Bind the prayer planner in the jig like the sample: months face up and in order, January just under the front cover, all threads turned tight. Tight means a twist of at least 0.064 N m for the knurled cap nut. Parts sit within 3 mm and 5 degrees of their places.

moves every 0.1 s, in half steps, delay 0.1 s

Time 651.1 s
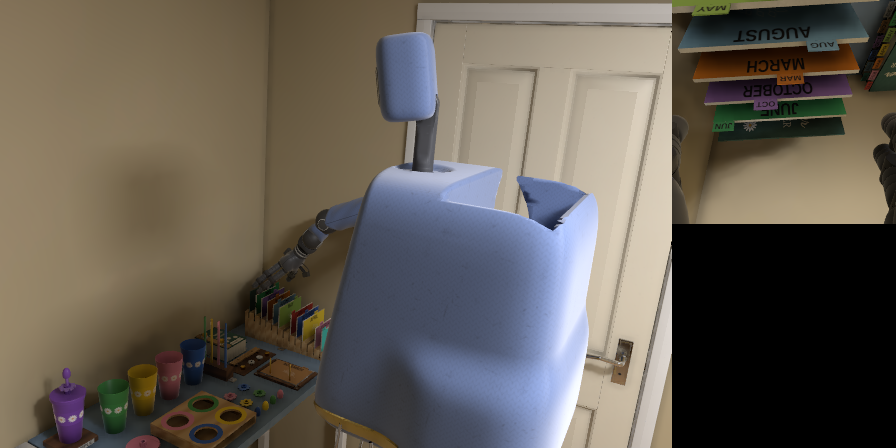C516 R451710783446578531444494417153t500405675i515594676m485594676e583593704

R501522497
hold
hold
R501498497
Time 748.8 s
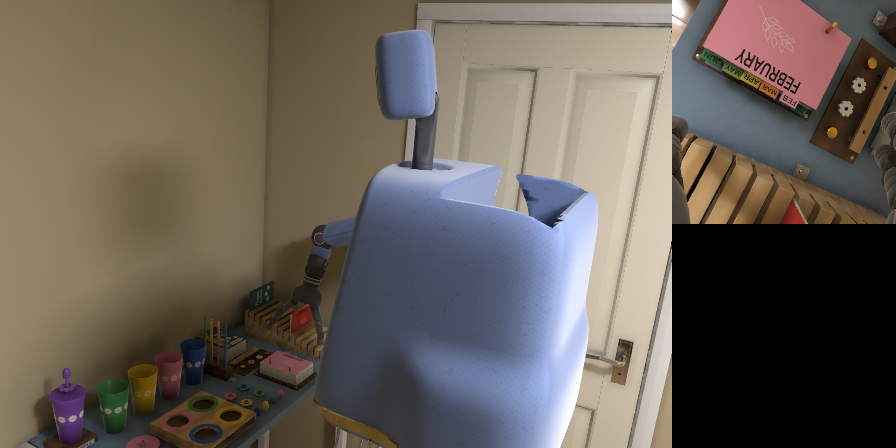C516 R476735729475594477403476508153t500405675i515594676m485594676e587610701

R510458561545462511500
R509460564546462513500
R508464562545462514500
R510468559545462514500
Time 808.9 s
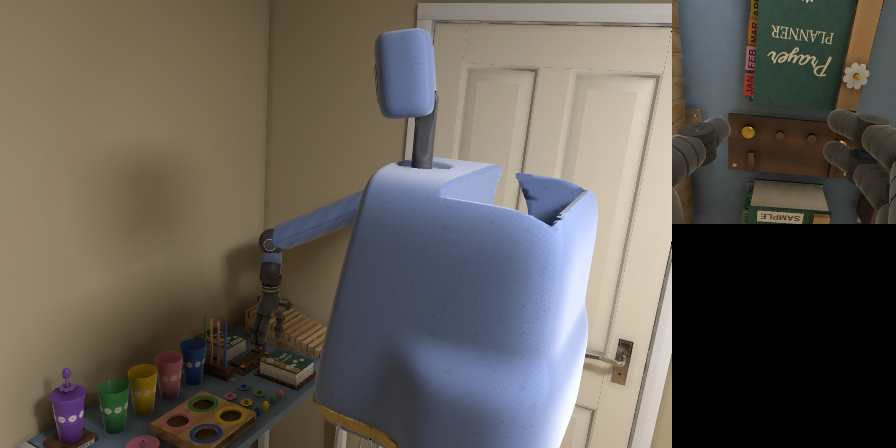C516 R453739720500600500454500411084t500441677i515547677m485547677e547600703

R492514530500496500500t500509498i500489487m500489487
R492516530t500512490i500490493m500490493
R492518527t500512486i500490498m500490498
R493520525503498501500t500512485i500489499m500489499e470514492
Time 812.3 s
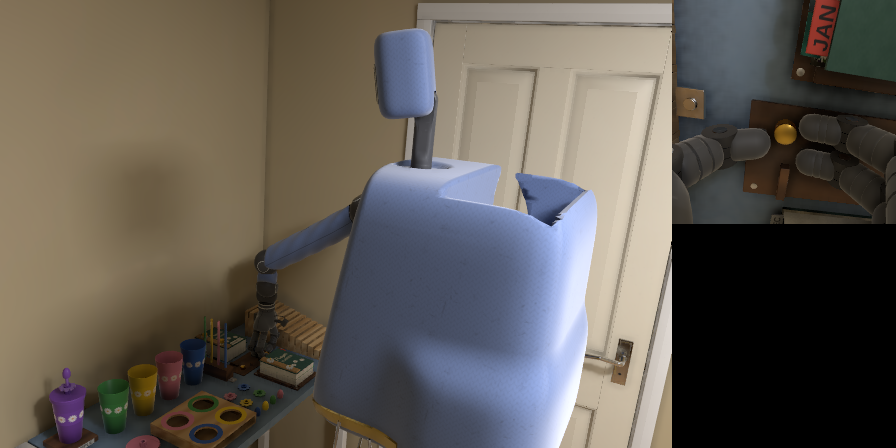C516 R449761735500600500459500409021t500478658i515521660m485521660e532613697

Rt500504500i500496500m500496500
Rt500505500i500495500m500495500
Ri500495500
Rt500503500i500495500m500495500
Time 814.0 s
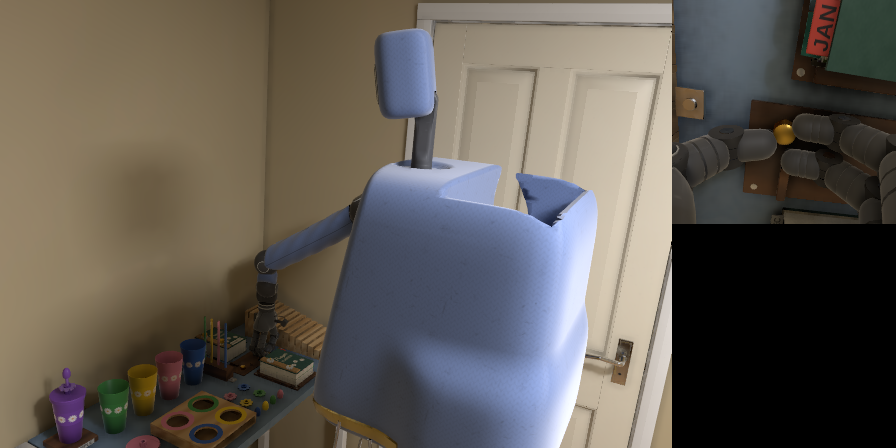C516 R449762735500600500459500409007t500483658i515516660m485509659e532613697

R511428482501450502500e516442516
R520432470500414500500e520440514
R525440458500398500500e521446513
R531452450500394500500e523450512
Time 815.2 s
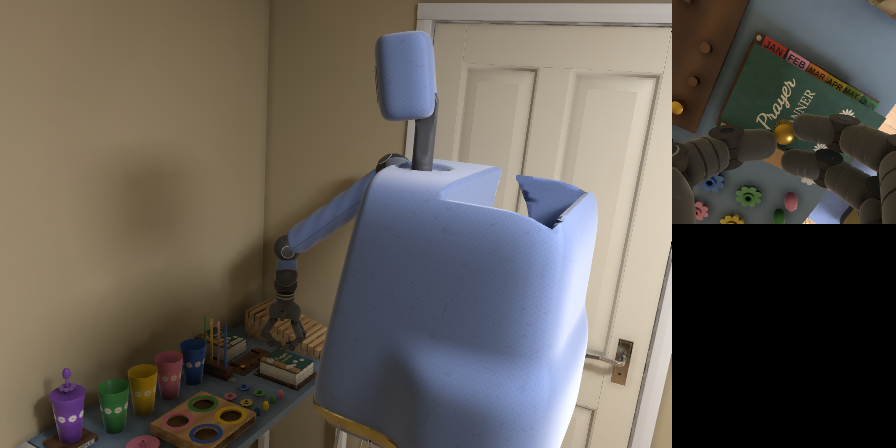C516 R468739705499600501600501502007t500483658i515516660m485509659e551581705

R535504444497396499500e490478499
R529506449500400500500e490486499
R524510461500416500500e510514501
R518508471497440499500e525530504
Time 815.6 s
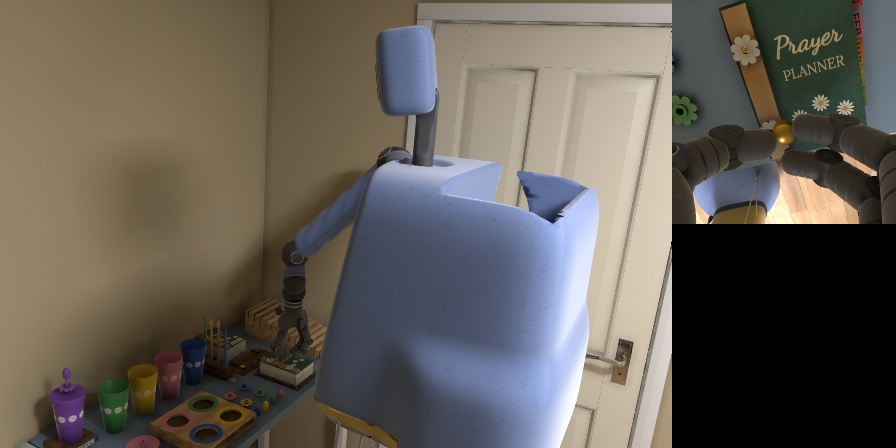C516 R475740694500600500575500566007t500483658i515516660m485509659e551576704

R513502483498468501500e517526502
Re507514501
R500498496500498500500
hold
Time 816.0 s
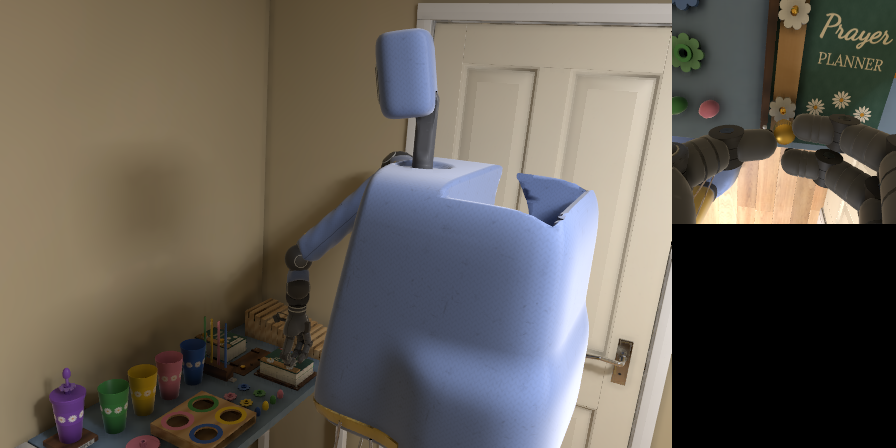C516 R478743689500600500545500589007t500483658i515516660m485509659e555580705

R499496498500496500500
R495500503500470500500e504520502
R486504508500438500500
R491506508500436500500
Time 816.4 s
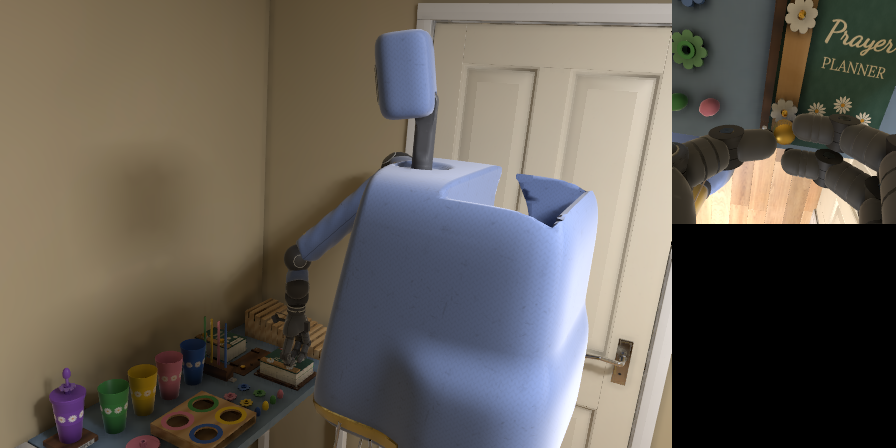C516 R478742689500600500540500592007t500483658i515516660m485509659e555581705

R493506504501452502500
R499506498501474502500
R501504497
R502504496
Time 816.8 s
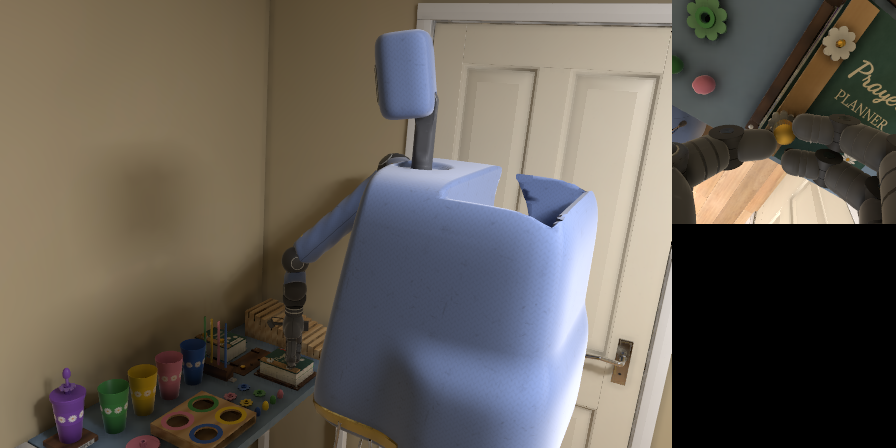C516 R476745691500600500499500600007t500483658i515516660m485509659e552581705

R501504497500502500500
R500502496500532500500
R501500493500570500500i500497499e552570503
R500498491500590500500t500502500i500498500
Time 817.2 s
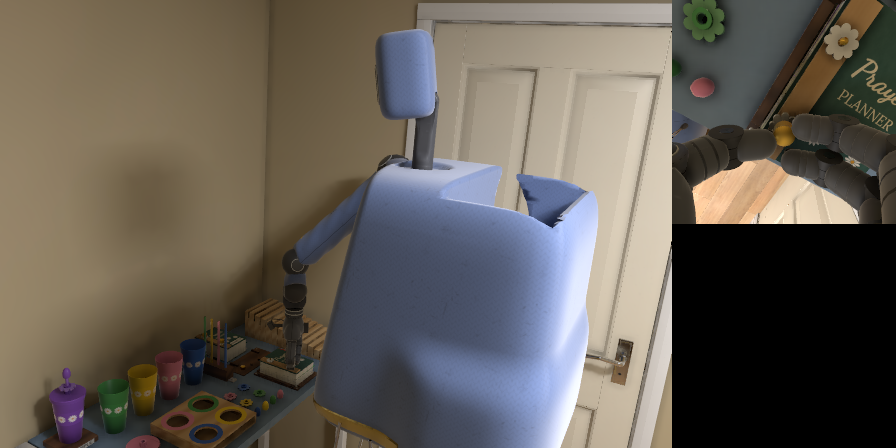C516 R476746690500600500508500600007t500483658i515515659m485509659e552583705

R502498492501598497500
R498498492501596497500
R495498491502594499500
R495498491500594500500i500497499e511520499
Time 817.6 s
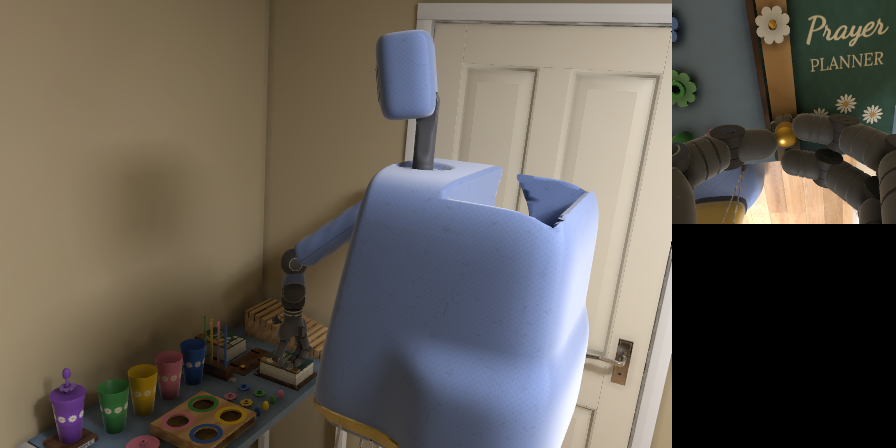C516 R475746689500600500571500571006t500483658i515515660m485509659e559594705

R497498490500592500500e503518498
R496498493502592499500e503520498
R494498494500594500500e503520498
R493498495500596500500e503518498
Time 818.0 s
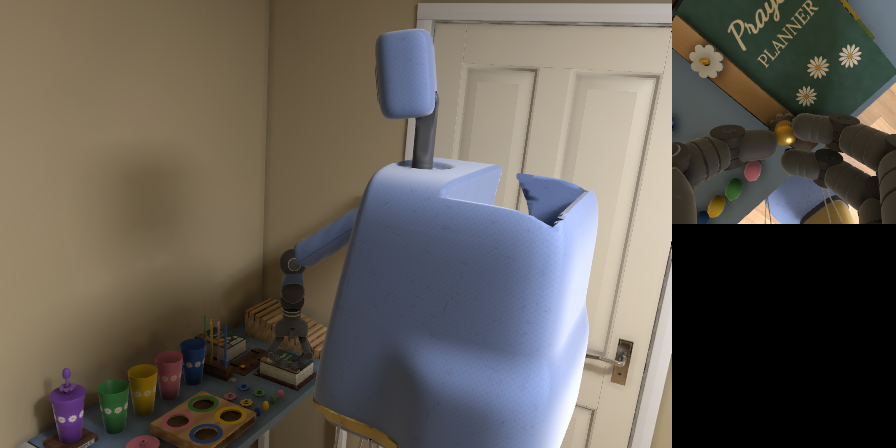C516 R474746689500600500599500516006t500483658i515515660m485509659e561598705

R494498497502596499500e501522497
R492498498502596499500
R493498499500596500500
R494496501500598500500e501516497
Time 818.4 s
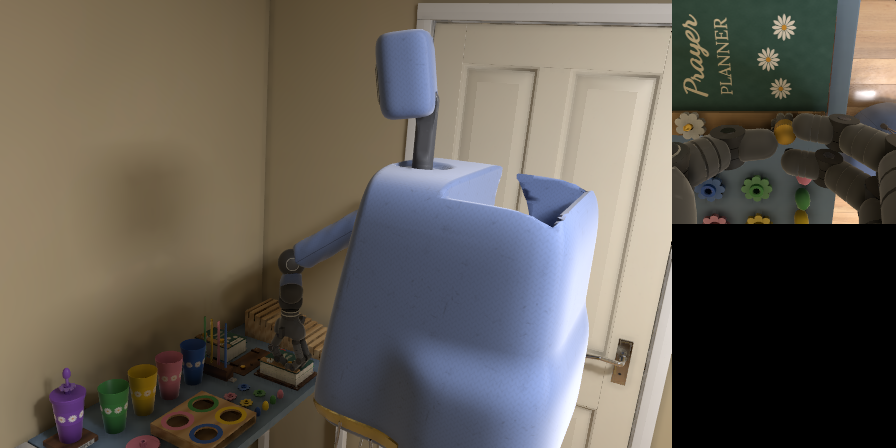C516 R473747689500600500579500438006t500483658i515515660m485509659e563601704

R494496501500598500500
R495498503502598499500
R496498505502598499500e501518497
R498496504500596500500
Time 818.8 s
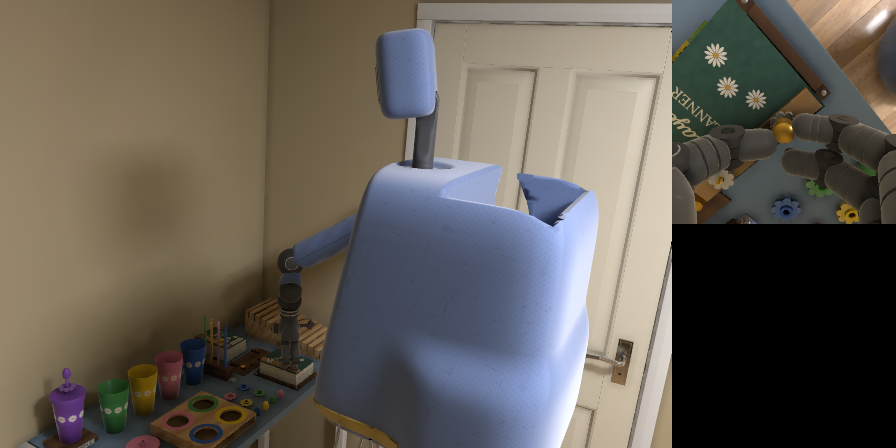C516 R472747690500600500516500401006t500483658i515515660m485509659e564605704

R498496504500596500500
R500498504500598500500e505516497
R505498504500598500500i500498499
R505496502499596498500
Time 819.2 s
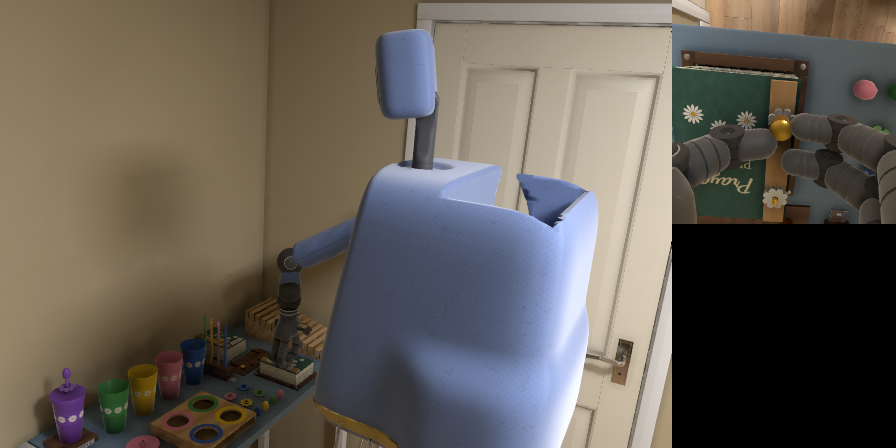C516 R472747691500600500444500417006t500483658i515514660m485509659e566608703

R507496501501596497500e508512498
R508498498502598499500
R507498496502598499500
R507496496500596500500e508512498
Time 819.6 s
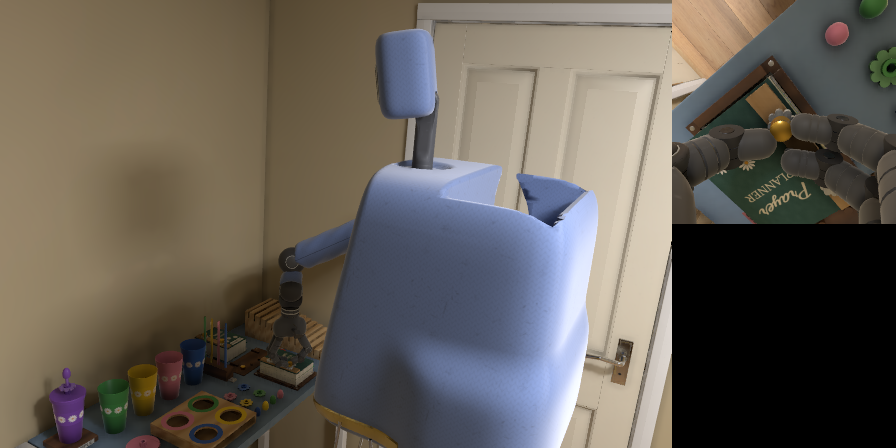C516 R473746693500600500405500467007t500483659i515514660m485509659e569610703

R506498494500594500500t500502499i500499499e508508498
R505496493500592500500e510512497
R505496493502592499500e510514497
R503498494502594499500e505514497
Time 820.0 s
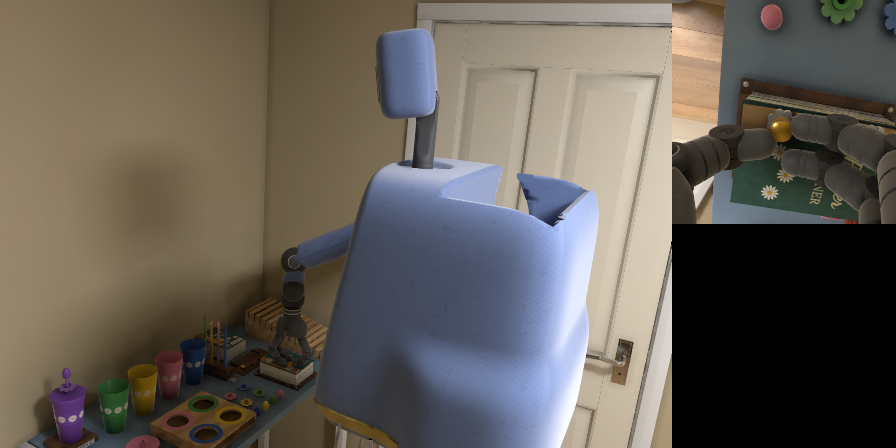C516 R475746692500600500412500547007t500483658i515514660m485509659e571612702

R502496492500594500500
R500496491500588500500
R498496492500556500500
R496496493500522500500
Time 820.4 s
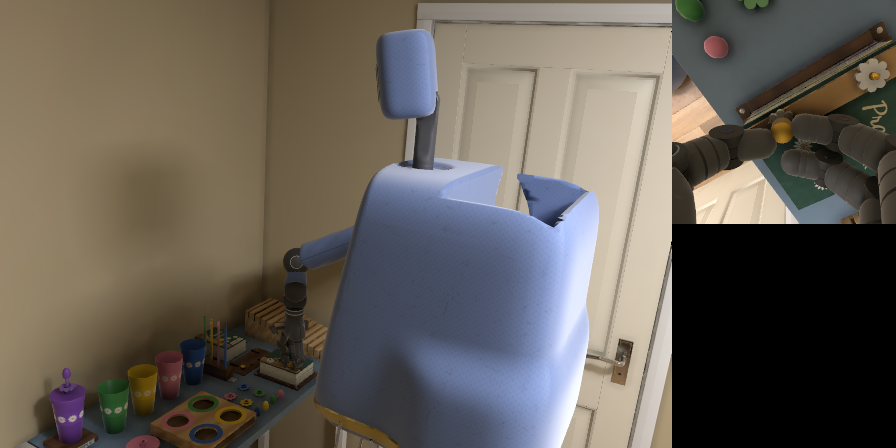C516 R476747692500600500463500593007t500482658i515515660m485509659e574615702

hold
hold
R496496498502496499500
R496496498502492499500t500501500i500499500
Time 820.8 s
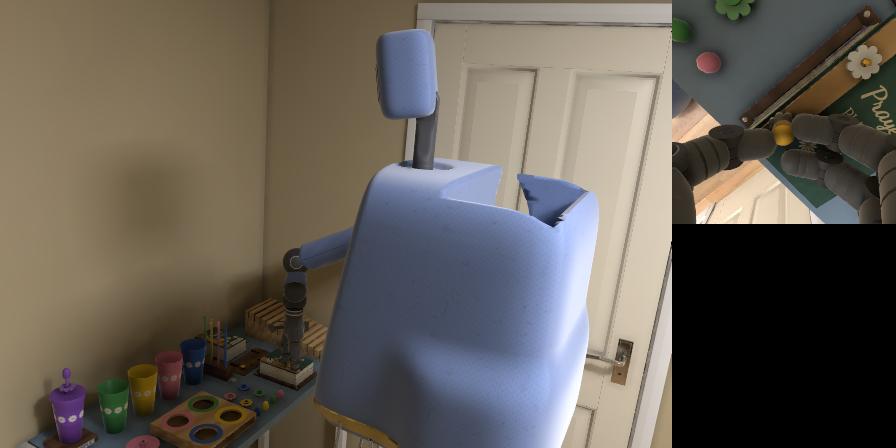C516 R476747691500600500472500596007t500482658i515515660m485509659e574616701

R496494498500490500500t500499500i500501500m500501500
R497494499500486500500t500498500i500502500m500502500
R496496500501456502500t500497500i500504500m500504500
R494496501501424502500t500496500i500504500m500505500e490488503
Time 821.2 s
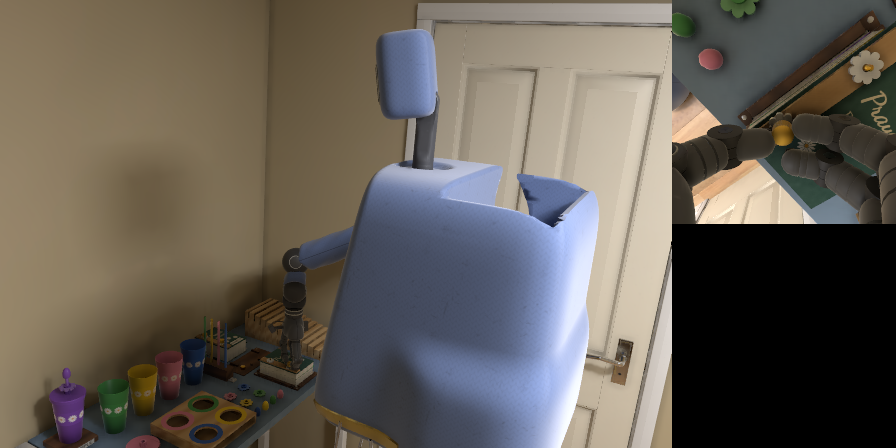C516 R476746691500600500466500594009t500481659i515516660m485510659e574616701

R497496502500408500500t500497499i500502500
R494496501500404500500
R496498500500404500500e488490502
R496496500500406500500t500501500m500504501
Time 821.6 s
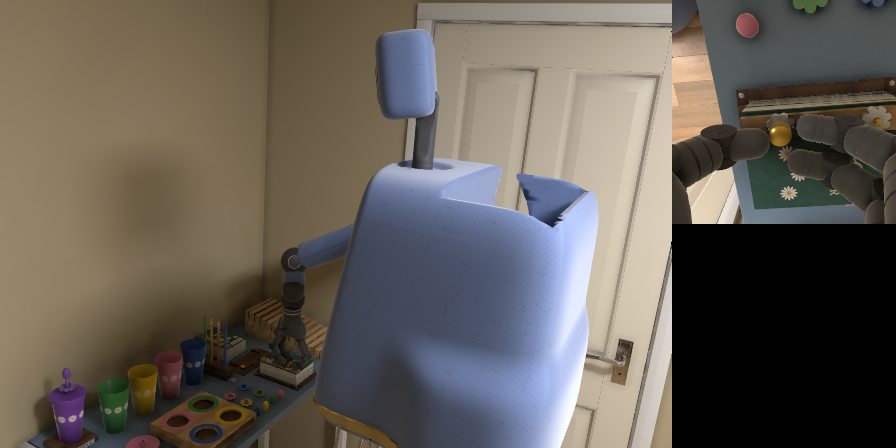C516 R475746692500600500416500554017t500477658i515519660m485514659e571613702

R495494498500406500500m500505501
R495498496500404500500t500502501i500501500e488490502
R494496497499404503500
R494496494498404501500t500501500
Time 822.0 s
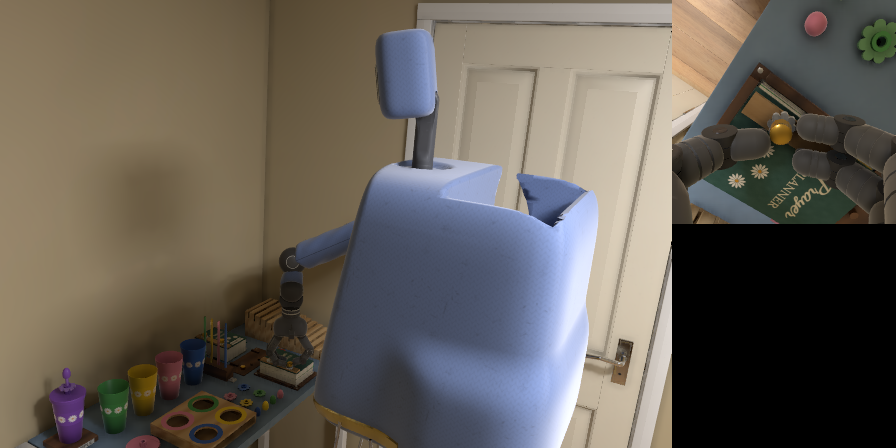C516 R474746692500600500400500493018t500478658i515519660m485518660e569611703

R496496493500404500500e483488503
R496498493501404502500e483486503
R498498492501404502500e488486502
R500498491500404500500
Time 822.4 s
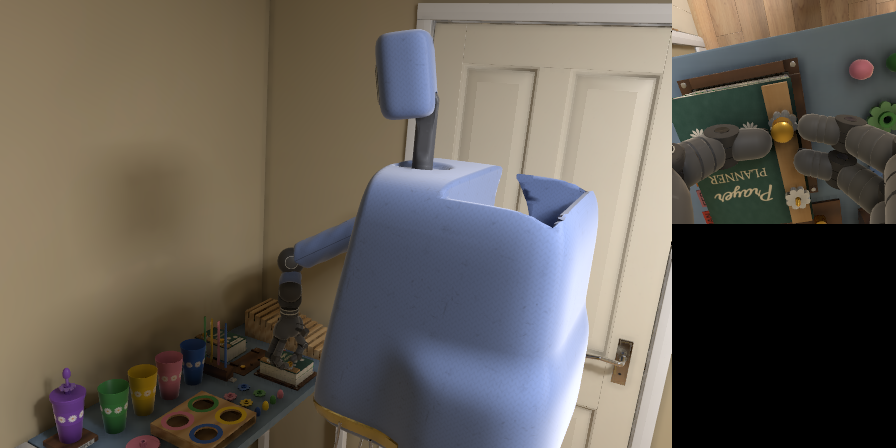C516 R472746692500600500431500428018t500479659i515520660m485519660e566608703

R500496491500404500500
R501496490500406500500
R504496491501406502500e494490501
R504496491499404503500e492484502
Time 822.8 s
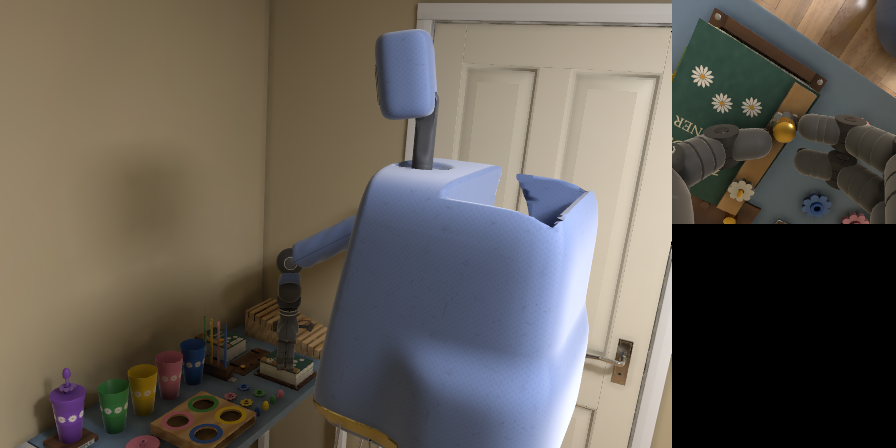C516 R472747690500600500506500400018t500479659i515520660m485519660e564605704

R504496491498404501500
R505496493500404500500
R506498494501404502500
R507498496501404502500e497484502
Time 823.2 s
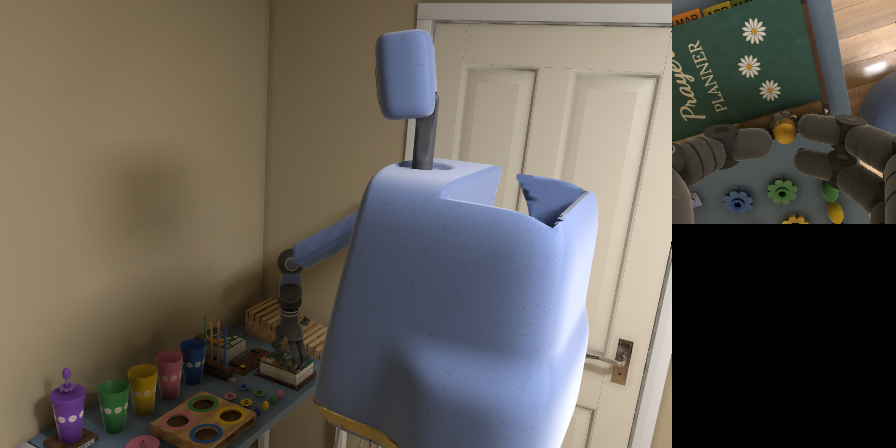C516 R473746689500600500572500430018t500479659i515520660m485519660e563602704

R507496496500404500500e489484501
R507496496500404500500e489482501
R507496496500404500500
R506496499500404500500
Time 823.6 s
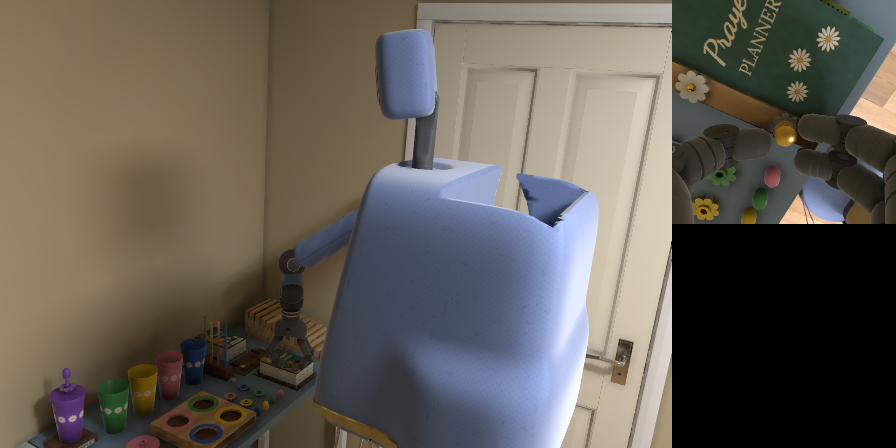C516 R474747689500600500599500488018t500479659i515520660m485519660e561598705

R504498500498406501500
R507498501498406501500e494486501
R505496502501404502500
R504496502501404502500
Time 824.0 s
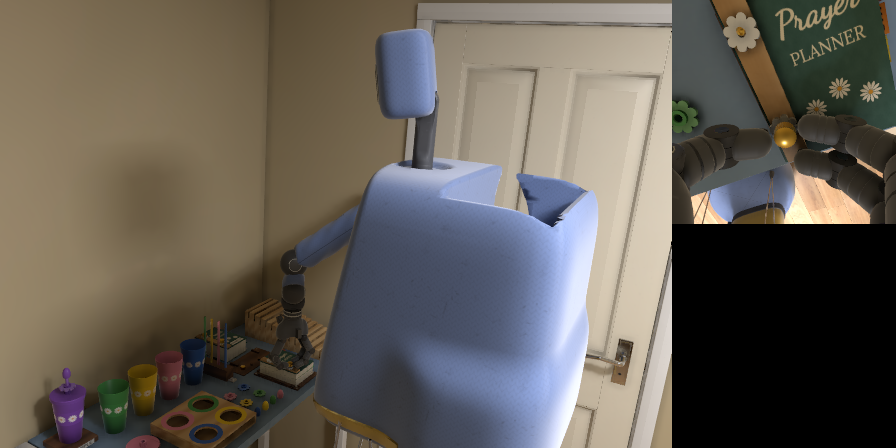C516 R475747689500600500577500564018t500479659i515520660m485519660e560595705

R504496502500404500500e487480501
R504496502500406500500
R501496502500434500500
R503498501500472500500
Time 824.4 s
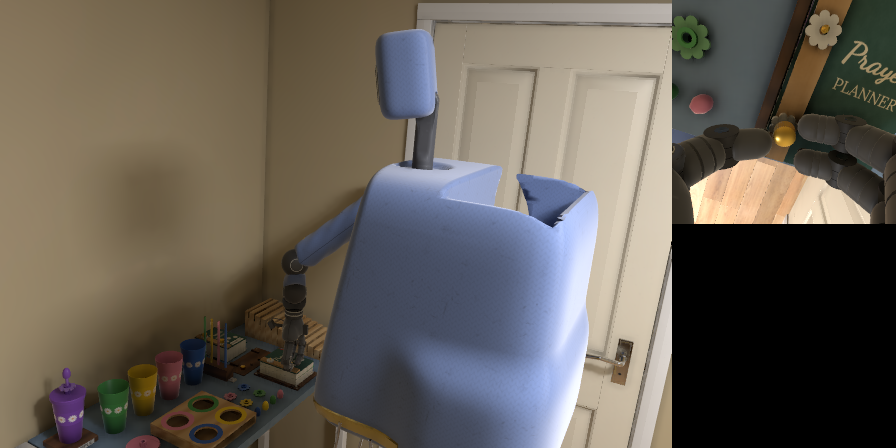C516 R476747690500600500514500599018t500479659i515520660m485519660e558590705

hold
R501496497
hold
hold
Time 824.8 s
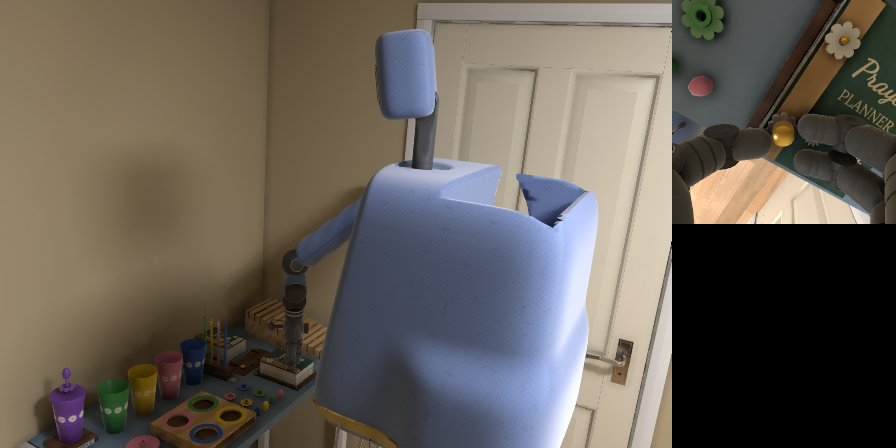C516 R476747691500600500501500600018t500479659i515520660m485519660e557590705

R500498496t500505500i500495500m500495500
R499498494
Rt500504500i500495500m500495500
Rt500499500i500499500m500495500
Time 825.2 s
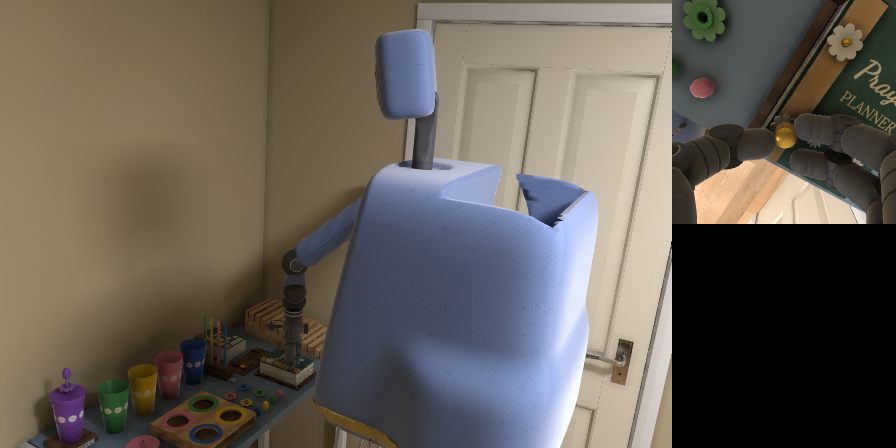C516 R476747690500600500501500600011t500483659i515516660m485515660e557590705

Rt500498500m500495500
Rm500495500
Rm500495500
R501496497500506500500t500502499i500498499m500500499
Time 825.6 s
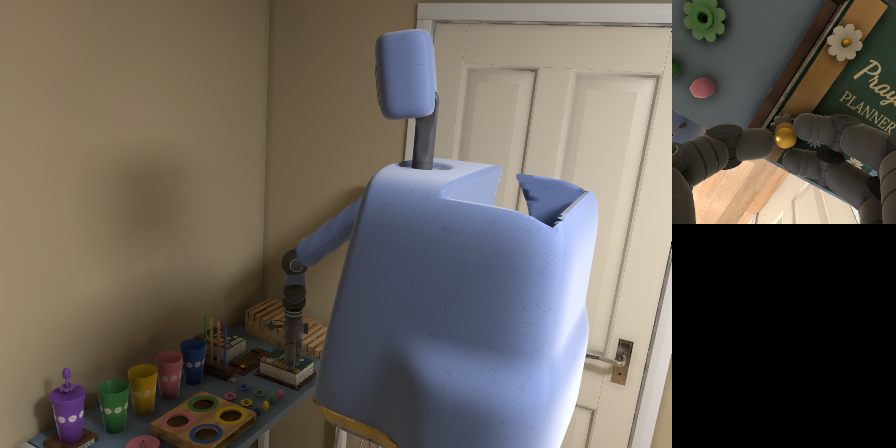C516 R476747690500600500502500600009t500481659i515516660m485509660e557590705

R502496495500540500500t500504498i500497498m500500499
R500498491500576500500t500505498i500495498m500499499
R500498491500592500500i500496498m500499499e506520499
R499496494502594499500e506518499
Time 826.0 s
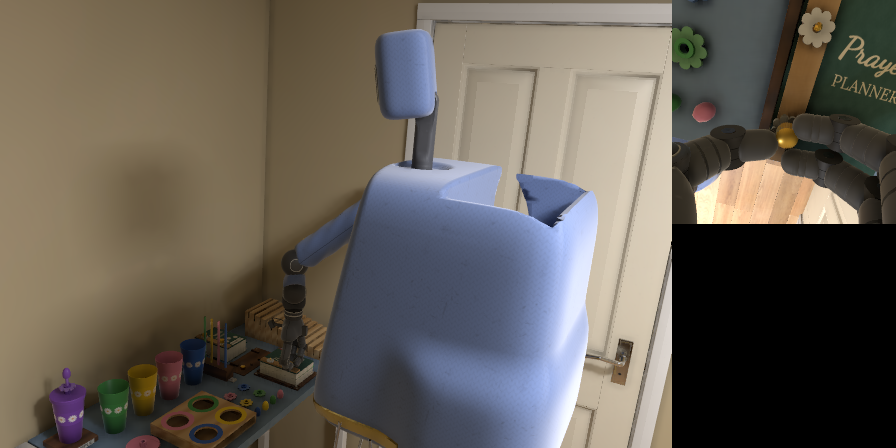C516 R476747689500600500539500592005t500484658i515516660m485508659e559592705

R498496492502592499500
R498498492500594500500t500504499i500495499m500498500e506518499
R496498493500594500500i500495498
R494496494500594500500
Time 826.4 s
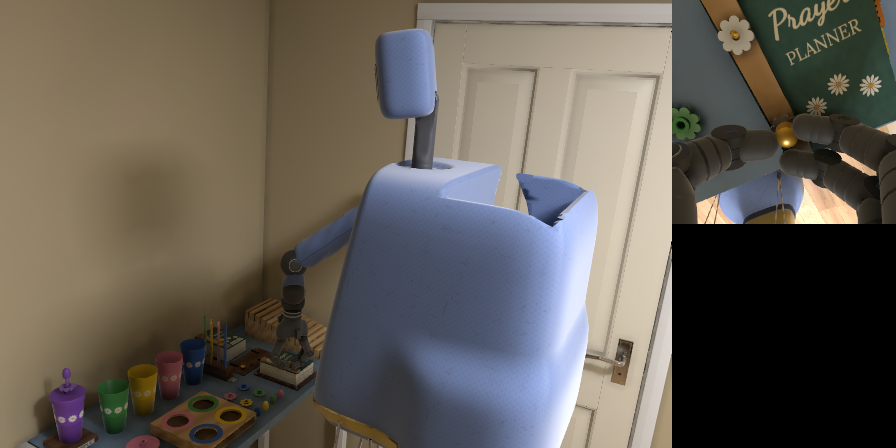C516 R475747689500600500590500543004t500485658i515515660m485507658e560595705

R494496494500594500500i500494498
R495498496502594499500
R495498496501594497500e499516498
R495496496500596500500
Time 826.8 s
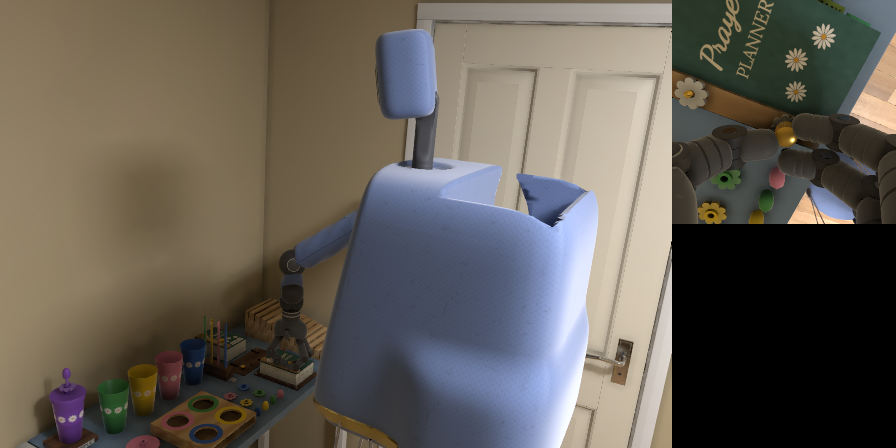C516 R474747689500600500598500481004t500485658i515515660m485506658e562600704

R495498498500598500500
R496498500500598500500e501516497
R496498500502598499500
R496498500502598499500
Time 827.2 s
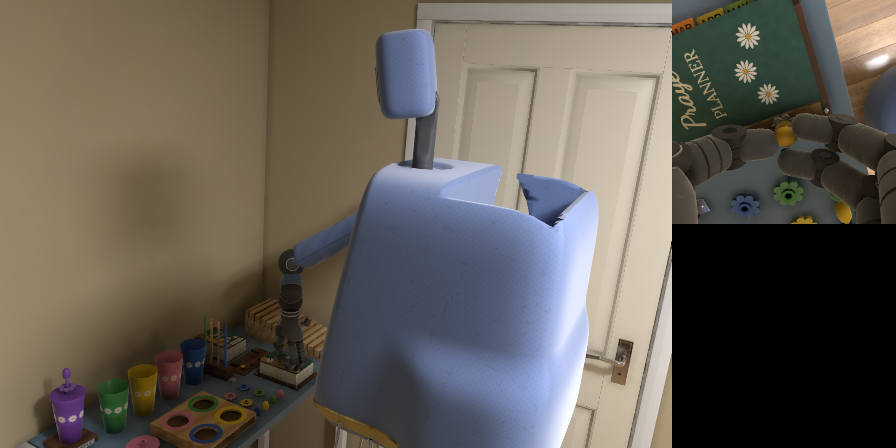C516 R473747689500600500560500420004t500484658i515515660m485506658e563603704

R497498499500598500500
R498496501500598500500e503514498
R498496501500596500500
R498498501502596499500
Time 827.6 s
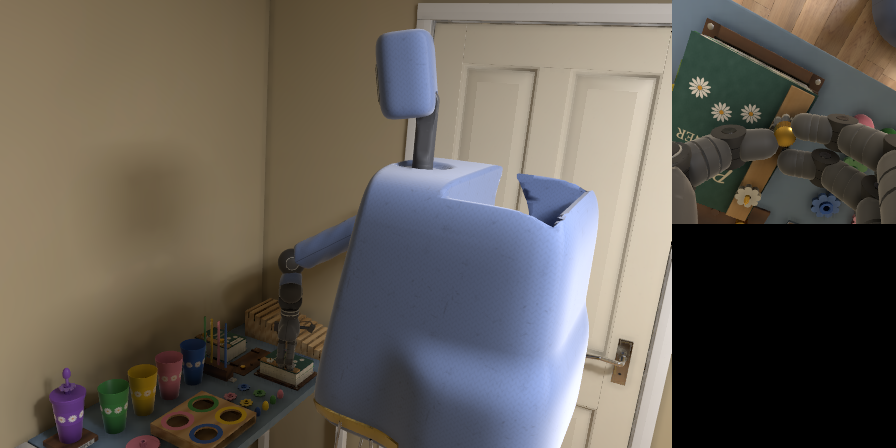C516 R473747691500600500480500402004t500484658i515514660m485506658e565606704

R500498500501598497500
R500496500500598500500e505514497
R500496500500598500500
R502498499500596500500
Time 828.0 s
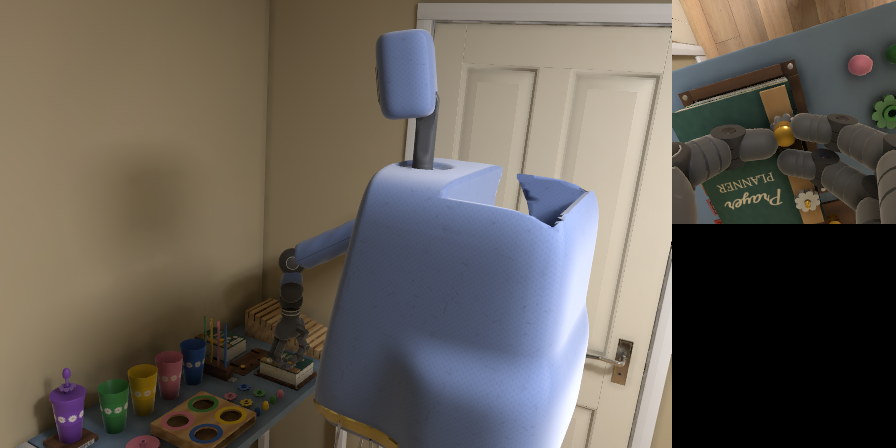C516 R473747692500600500419500442004t500484659i515514660m485506658e568609703

R503498498500596500500e508512498
R502496496502594499500
R502496496502594499500
R502498496500594500500
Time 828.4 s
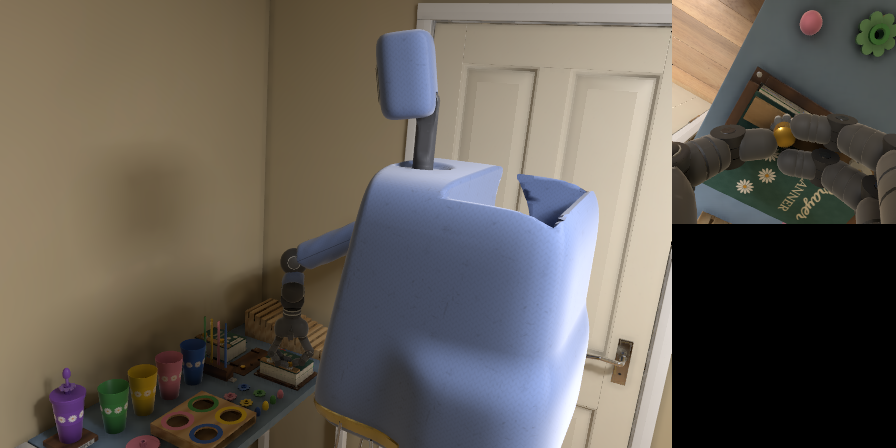C516 R475747692500600500401500511004t500484659i515514660m485506658e570611703

R502498495500594500500e505510497
R502496495500594500500
R501496493500594500500
R502498492501592497500
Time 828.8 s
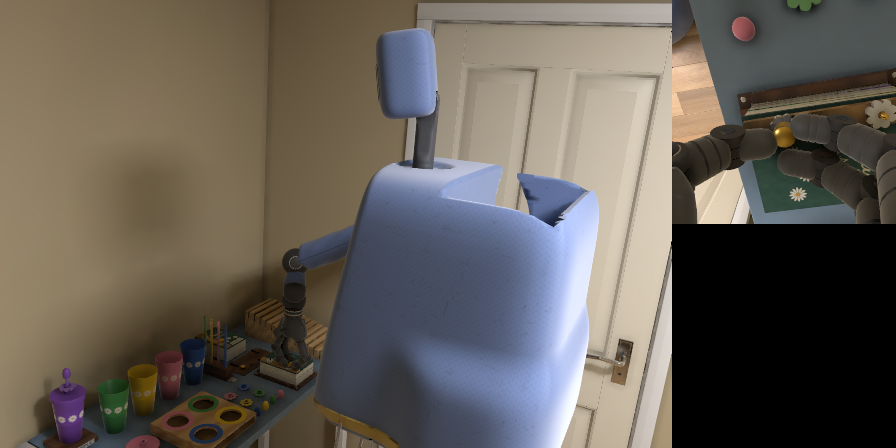C516 R476747691500600500433500574004t500484659i515514660m485506658e573614702

R501498493501586497500e499510498
R499498494500554500500
hold
R498496497500502500500
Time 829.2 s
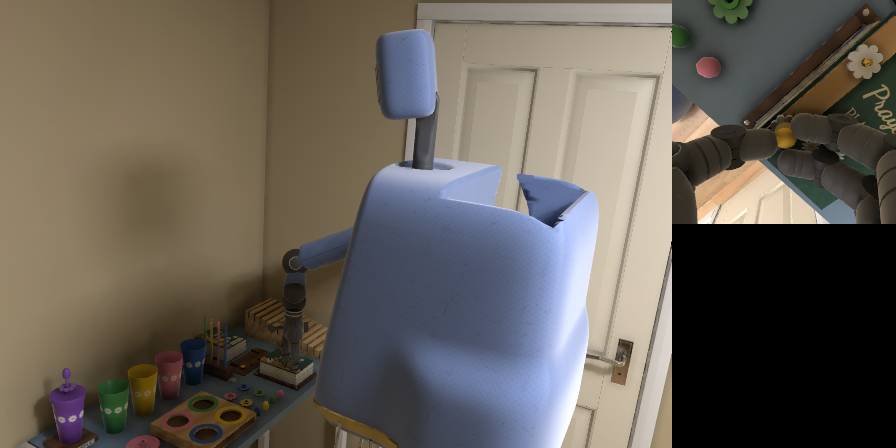C516 R476747691500600500477500597004t500484659i515514660m485506658e573616701

hold
hold
R499496498500496500500t500503498i500497498
R499496498500494500500t500501499i500499499
R499496498502492499500t500499500i500501500m500501500
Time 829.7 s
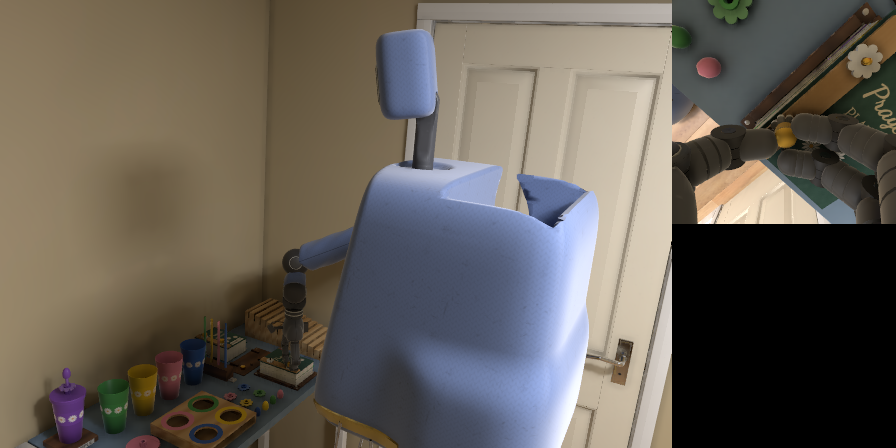C516 R476747691500600500476500597004t500484659i515515660m485506658e574616701

R499496498503486501500t500498500i500502500m500503500
R497496499501456502500t500497500i500503500m500504500
R498496501498424501500t500496500i500504500m500505500
R497496502500410500500t500495500m500510501e488490502
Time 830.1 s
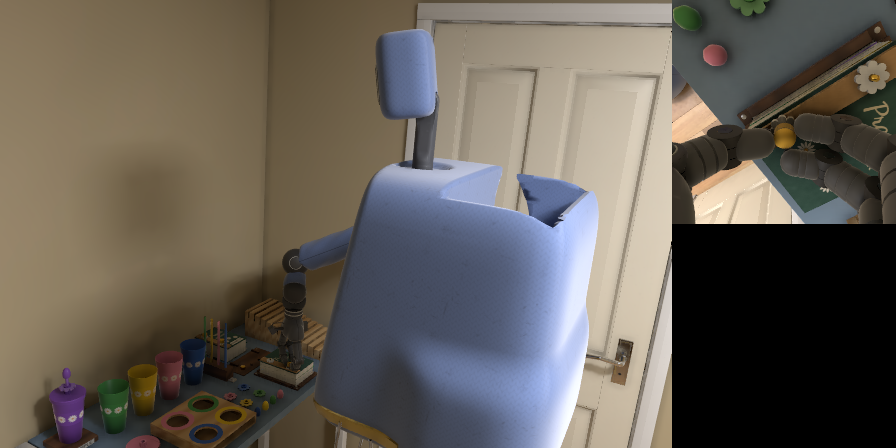C516 R476747691500600500460499592009t500481659i515517661m485508658e573615702

R497496502500406500500t500498500
R496496500500406500500t500501500m500507502
R497498499500408500500m500503501e490490503
R496496500501408502500t500501500
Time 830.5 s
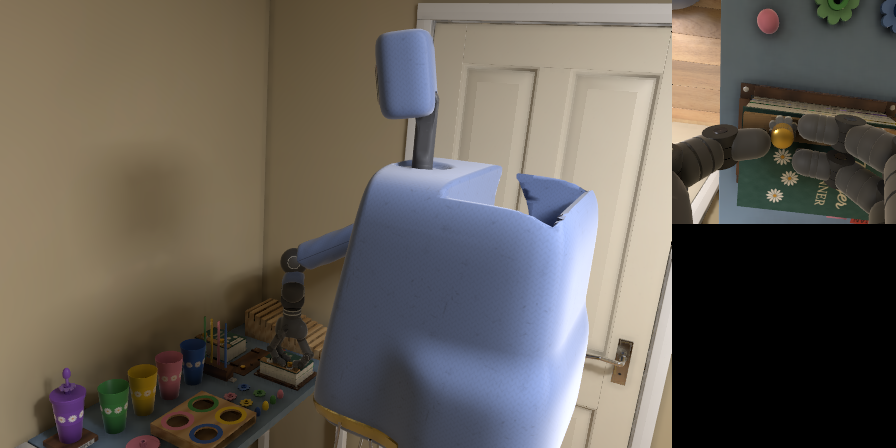C516 R475747692500600500407500536018t500478659i515520661m485518660e571613702

R495494498501406502500m500501500
R495496496500404500500e485490502
R495496496500404500500
R495498496500404500500
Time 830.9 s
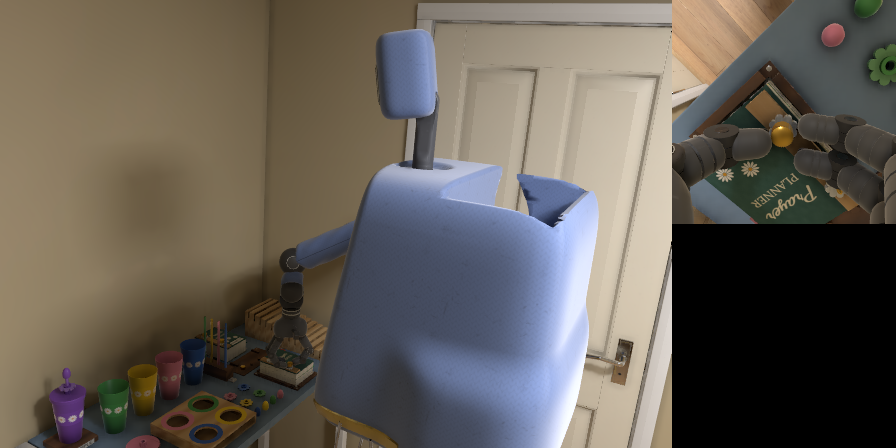C516 R474747692500600500404500473018t500479659i515520661m485519660e569611703

R496498493500404500500e488488502
R496496493500404500500e486484503
R498496492500402500500e488486502
R500496491498402501500e489490501
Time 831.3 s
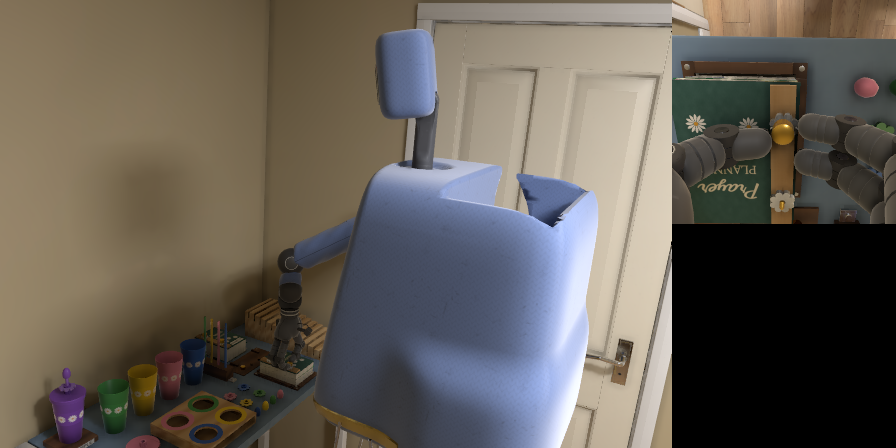C516 R472747691500600500447500415019t500479659i515520661m485519660e566608703

R500496491498404501500e492488502
R502498492501404502500e492488502
R504496491501404502500
R504496491500404500500
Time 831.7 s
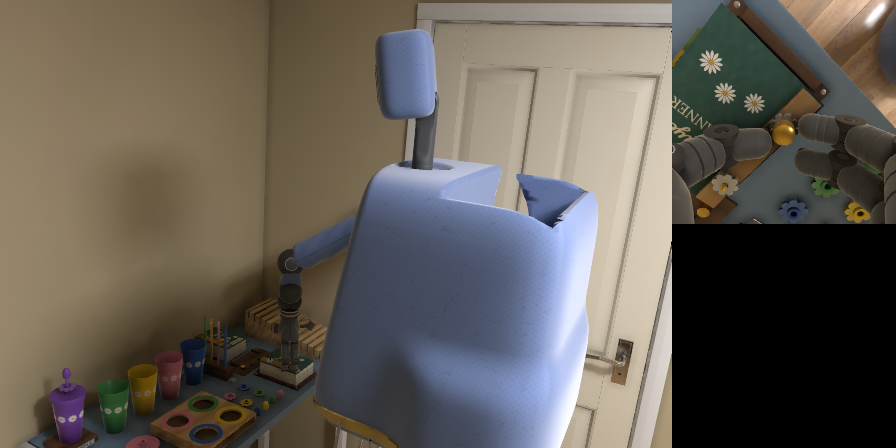C516 R472747690500600500527500404019t500479659i515520661m485519660e564605704

R505498493500404500500
R503496494501402502500e492482502
R506496494501402502500
R507496496500404500500
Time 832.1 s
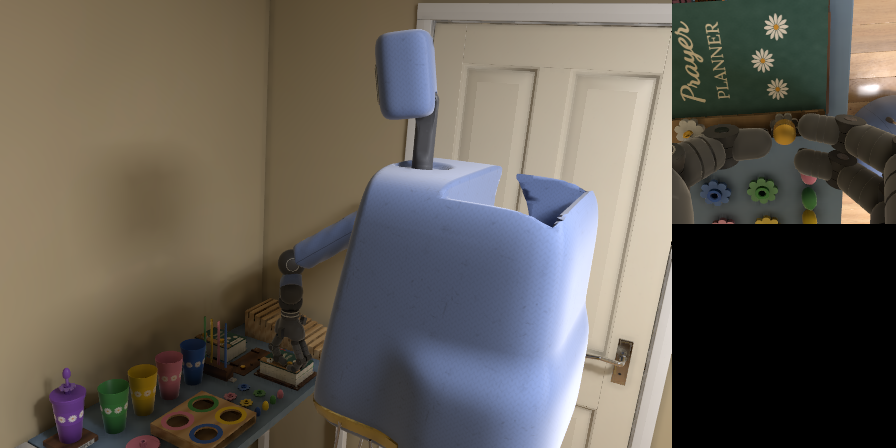C516 R473747689500600500580500440019t500479659i515520661m485519660e563601704

R509498495500404500500
R507496496498404501500e494486501
R506496499498404501500e489482501
R504496500500402500500
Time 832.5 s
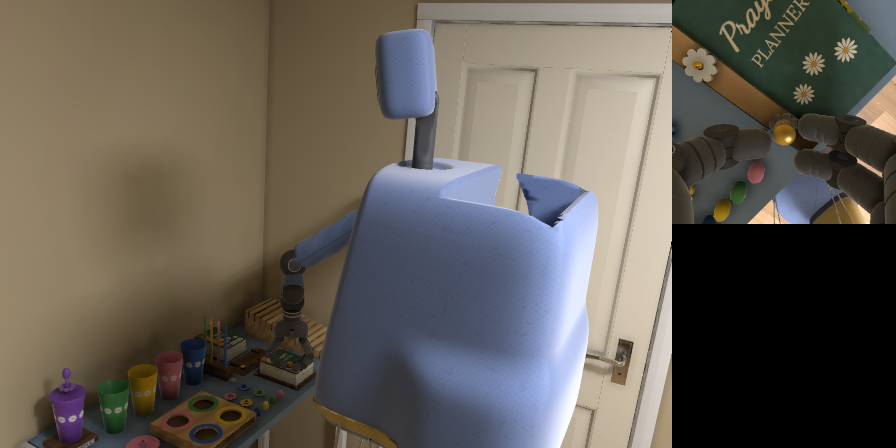C516 R475747688500600500598500519019t500479659i515520661m485519660e562598705

R504496500501402502500
R505496502501406502500e494484501
R506496503500408500500
R504496502500406500500
